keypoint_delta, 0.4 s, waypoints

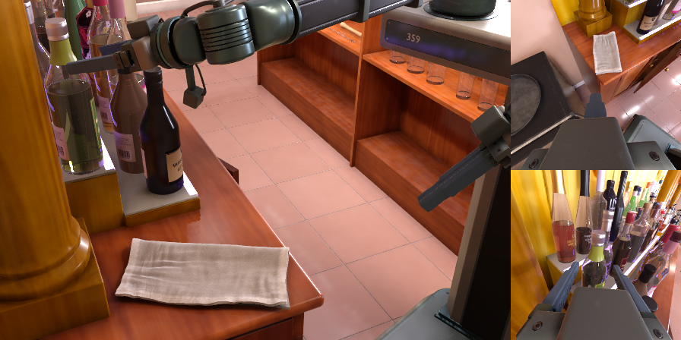R -246 303 805, -87 29 41, 43 -1 90, 64. L 218 414 592, -65 75 5, 6 -1 100, 0. Camera 591, 0 53 85, 100 1 0

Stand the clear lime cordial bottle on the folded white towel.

R432497536499491502499492502 L503500500500501504499501495
